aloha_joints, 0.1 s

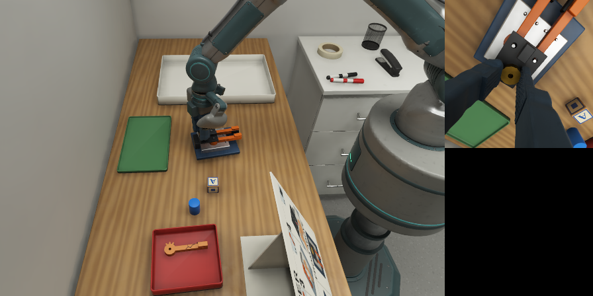R joints -17 50 92 1 37 -41, 606 176 65, 0 1 -100, -84 54 0, 23. Torso joints 252. Base. Camera 282 788 736, 27 -63 -73, -91 -42 3
[-0.295, 0.876, 1.606, 0.012, 0.653, -0.713, 0.26, 0.252, 0.000, 0.000, 0.000]

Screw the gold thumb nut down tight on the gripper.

[-0.297, 0.875, 1.609, 0.002, 0.647, -0.668, 0.16, 0.252, 0.000, 0.000, 0.000]
